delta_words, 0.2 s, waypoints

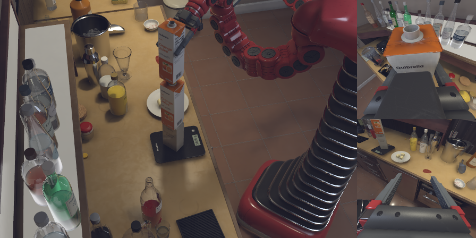R 218 1245 1824, -70 46 -55, -62 -1 79, 80. L -32 954 1148, -55 40 -73, -80 0 60, 65. Camera 1522, 0 75 66, 100 0 0

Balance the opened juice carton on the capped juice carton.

R right 0 tipaway 0 L right 1 up 2 away 1 close 7
